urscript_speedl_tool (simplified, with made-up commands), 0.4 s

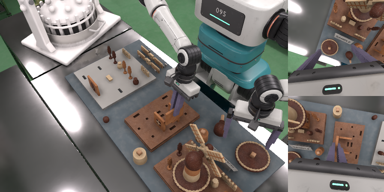R 68 838 619, -17 98 -12, -58 0 81, 9. L 301 816 474, 1 100 0, -93 1 36, 128. Base. Camera 997, -5 77 64, 100 6 0

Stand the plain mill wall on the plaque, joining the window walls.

right: speedl(in_tool([-0.025, 0.012, 0.107, 0.00, -0.01, -0.04]), a=5)
right: rq_move(241)
left: speedl(in_tool([0.000, 0.000, 0.000, 0.00, 0.00, 0.00]), a=5)
left: rq_move(0)
set_base([0.000, 0.000, 0.000])
